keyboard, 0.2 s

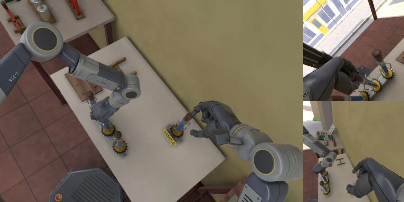R 176 555 174, -43 90 5, 12 0 99, 24, tips 15 20 124, 15 74 125, 7 43 74, -10 40 66, -22 39 60. L -112 888 303, 0 100 0, 92 0 40, 22, tips 14 -28 124, 23 -65 125, 7 -66 125, -11 -43 56, -22 -42 51. Base. Camera 1946, 9 92 38, 99 -10 0

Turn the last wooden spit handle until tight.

L> r1 s1 q2 x2 thumb 0 13 3 index 1 -7 2 middle -1 -6 2
